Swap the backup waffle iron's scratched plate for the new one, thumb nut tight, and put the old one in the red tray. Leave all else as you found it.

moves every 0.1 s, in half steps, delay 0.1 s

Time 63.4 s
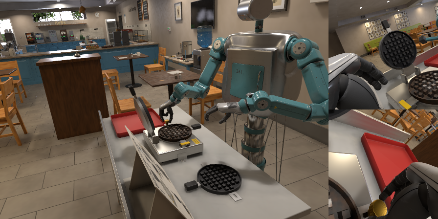C521 R496637561500600499418501557019t515523624i515571625m506544574e555607608 L554610493457581540590541513056t515489625i521418626m504417625e666598467

hold
R501500498503496499500t500502500i500498500
Rt500505500i500495500
R500500500500496500500
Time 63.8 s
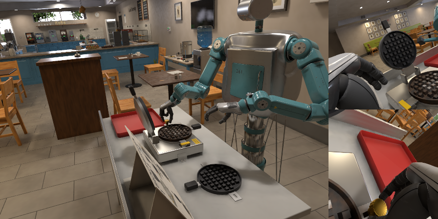C521 R497638561500600500419500558019t515523624i515571625m506544574e555607607 L554610493457581540590541513056t515489625i521418626m504417625e666598467

R500500500500494500500t500505500i500495500
R500500500500492500500t500502499i500497499
R500500500500484500500t500508498i501492498m500500499
R500502500500448500500t501514496i502486496m500500497
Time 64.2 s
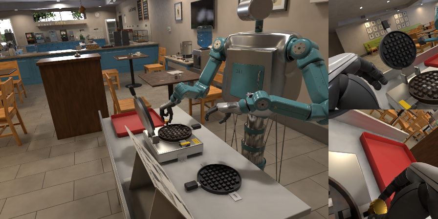C521 R497637561500600500416499555014t516526625i515567626m506544574e555607608 L554610493457581540590541513056t515489625i521418626m504417625e666598467

R499500502500410500500t501515496i502485496e488490598
R499500502498392499500t501516496i502485496m500500497
R500500500498388499500m500500497
R500500500500386500500t500516496m500500497
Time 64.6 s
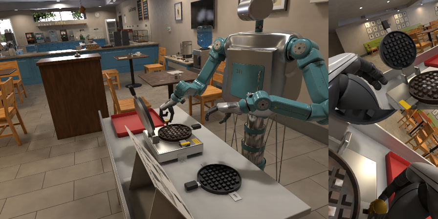C521 R497638561500600500400500502012t516527624i515565625m506544571e553605625 L554610493457581540590542513056t515489625i521418626m504417625e666598467

R500500500500386500500m500500497
R500502500499388497500
R499502502499390497500m500500497
R500502500498396499500e441426523
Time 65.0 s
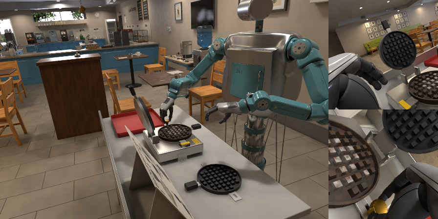C521 R497638561500600501431501427012t516527624i515566625m506544567e545593644 L554610493457581540590542513056t515489625i521418626m504417625e666598467

R497502501498400499500e440430501
R496502502499402497500t500515496m500500497
R496500502499400497500
R497500501498394499500
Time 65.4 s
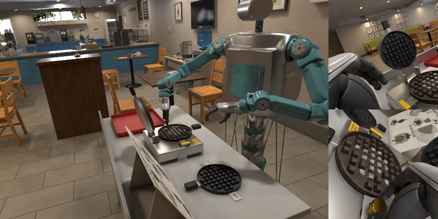C521 R497638561499600501499501400012t517527624i515566625m506544565e533580644 L554610493457581540590542513056t515489625i521418626m504417625e666598467

R498500499498390499500
R497498498500388500500
R497496498501386498500
R498496499501386498500t498515496m500501500
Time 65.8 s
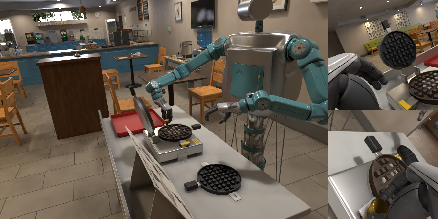C521 R497637562499600500570500429012t517528624i515566625m506544563e526579625 L554610493457581540590542513056t515489625i521418626m504417625e666598467

R499494497500386500500
R499494497502406501500
R498494496502450501500
R499494497
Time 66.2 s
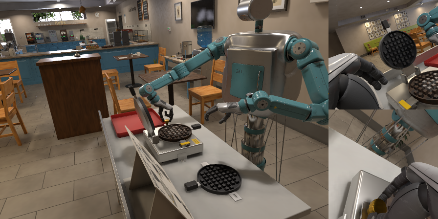C521 R497637562500600499600500499013t517528624i515566625m506545563e523574603 L554610493457581540590541513056t515489625i521418626m504417625e666598467

R499494497
hold
R499496497500502500500t499508498i502491498
R499500497500508500500t500501500i500499500
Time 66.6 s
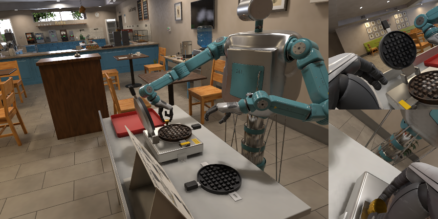C521 R497637562500600500600500505012t516528624i515566625m506545563e523573601 L554610493457581540590541513056t515489625i521418626m504417625e666598467

R499502497500530500500t500499500i500501500
R499502497500564500500t500498500i499501500e499514559
R500502500500592500500t500498500i500502500
R499500502500602500500t500498500i500502500
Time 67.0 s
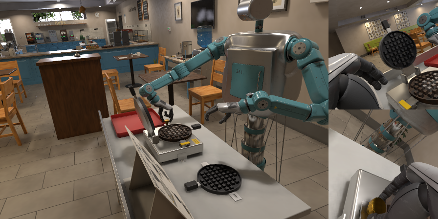C521 R497637561500600500598500481016t516526625i515568626m506545563e523575607 L554610493457581540590541513056t515489625i521418626m504417625e666598467

R501500503500602500500t500497500i500503500
R502500501498602499500t500498500i500501500m500499504
R502500501498602499500t499499500m500500506
R499500502498602499500m500500506e532496593
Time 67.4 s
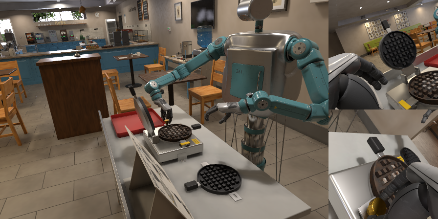C521 R497637561500600501559501419019t516523625i515571626m506545564e527580629 L554610493457581540590542513056t515489625i521418626m504417625e666598467

R499500502497602501500m500500506
R503502499497600501500m500499505e538510559
R504500498497598501500e557550530
R501500498500598500500m500500502e563570506
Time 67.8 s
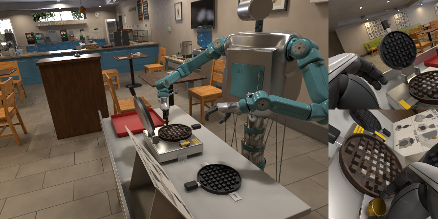C521 R497637561500600501489501401019t515523625i515571626m507544571e534580645 L554610493457581540590541513056t515489625i521418626m504417625e666598467

R499502502502602501500m500500502
R497502501501604503500
R497500501501604503500
R499500502502602501500
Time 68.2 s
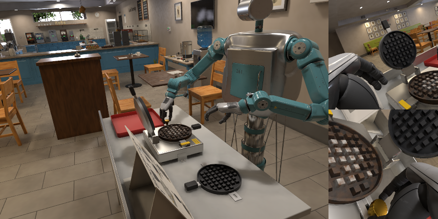C521 R497637561501600500425500434019t515523625i515571626m507543574e546594643 L554610493457581540590541513056t515489625i521418626m504417625e666598467

R500500500502602501500
R500500500502604501500
R500500500502604501500
R501502498503602499500
